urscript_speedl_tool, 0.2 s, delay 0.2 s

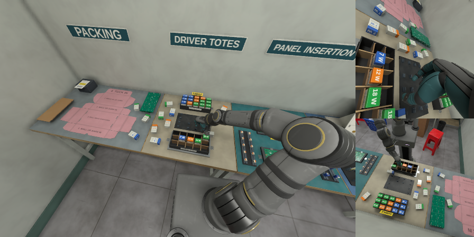R 129 613 420, 5 100 1, -63 2 78, 21, tips 13 16 104, 13 63 105, 5 36 62. Base. Camera 752, 0 78 62, 100 0 0

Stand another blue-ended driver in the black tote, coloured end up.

speedl(in_tool([-0.162, -0.018, 0.076, -0.16, 0.42, 1.09]), a=5)
rq_move(187)
set_thumb([0.000, 0.000, 0.000])
set_index([0.000, 0.000, 0.000])
set_middle([0.000, 0.000, 0.000])
set_base([0.000, 0.000, 0.00])
